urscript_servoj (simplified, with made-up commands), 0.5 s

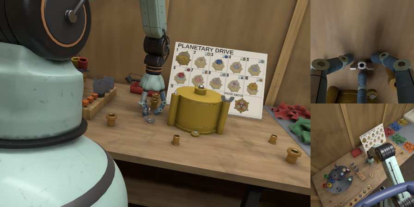R joints 15 40 105 4 27 6, 446 -128 15, -1 0 -100, 91 -42 -1, 40, tips 0 -28 147, 24 13 147, -24 14 147. Torso joints 268. Base. Camera -334 -211 342, 93 7 -35, 12 -99 12
servoj([0.2606, 0.6908, 1.8406, 0.0770, 0.4784, 0.1090])
rq_move(184)
set_thumb([0.000, -0.028, 0.147])
set_index([0.024, 0.013, 0.147])
set_middle([-0.024, 0.014, 0.147])
set_torso([0.268])
set_base([0.000, 0.000, 0.0000])

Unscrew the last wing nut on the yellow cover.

servoj([0.2870, 0.5464, 1.8570, 0.0701, 0.6056, 0.2443])
rq_move(179)
set_thumb([0.000, -0.029, 0.147])
set_index([0.025, 0.015, 0.147])
set_middle([-0.025, 0.014, 0.147])
